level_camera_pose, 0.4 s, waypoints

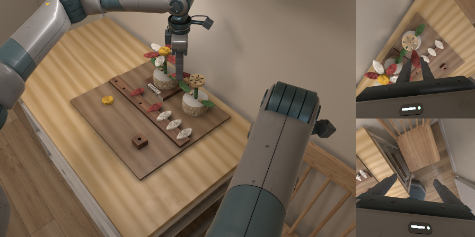R 161 585 312, 0 100 0, 8 0 -100, 128. L 5 674 821, 0 100 0, -1 0 -100, 30. Base. Camera 862, 0 74 67, 100 0 0
R540646328500600500508500400128 L501668455500600500499500400030 B500500500

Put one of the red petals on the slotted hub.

L504669455500600500522500402020
